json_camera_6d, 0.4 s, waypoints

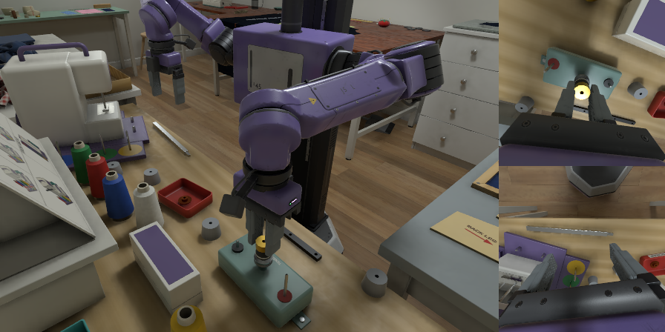R -235 -205 951, -1 85 53, 77 34 -54, 94. L 24 122 541, -1 85 53, -73 -37 57, 27. Base. Camera 498, 1 -85 -53
{"right": {"position": [-0.235, -0.205, 0.951], "rotation": [0.639, -0.405, 0.654, 0.769, 0.345, -0.538], "gripper": 0.094}, "left": {"position": [0.024, 0.122, 0.541], "rotation": [-0.680, 0.386, -0.623, -0.733, -0.368, 0.572], "gripper": 0.027}, "base": [0.000, 0.000, 0.000]}

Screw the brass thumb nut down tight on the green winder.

{"right": {"position": [-0.235, -0.205, 0.951], "rotation": [0.639, -0.405, 0.654, 0.769, 0.345, -0.538], "gripper": 0.094}, "left": {"position": [0.024, 0.122, 0.541], "rotation": [-0.680, 0.386, -0.623, -0.733, -0.368, 0.572], "gripper": 0.042}, "base": [0.000, 0.000, 0.000]}
